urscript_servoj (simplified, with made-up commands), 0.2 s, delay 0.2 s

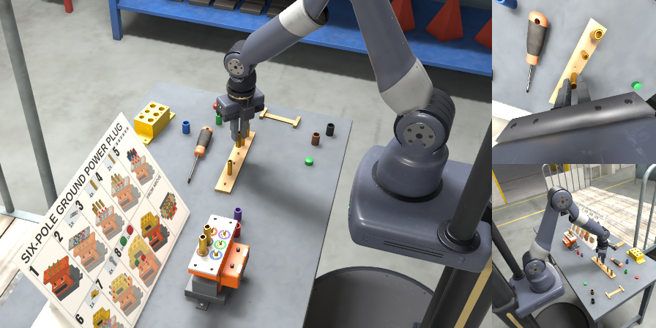R joints 7 41 95 0 44 38, 483 -52 903, 0 1 -100, -71 -70 0, 13. Torso joints 541. Base. Camera 187 1100 1893, 17 -72 -68, -96 -27 4
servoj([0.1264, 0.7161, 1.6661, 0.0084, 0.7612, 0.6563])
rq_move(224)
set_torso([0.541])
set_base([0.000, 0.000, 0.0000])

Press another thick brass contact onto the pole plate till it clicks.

servoj([-0.0646, 0.6116, 1.6949, 0.0048, 0.8367, 0.8495])
rq_move(239)
set_base([0.000, 0.000, 0.0001])
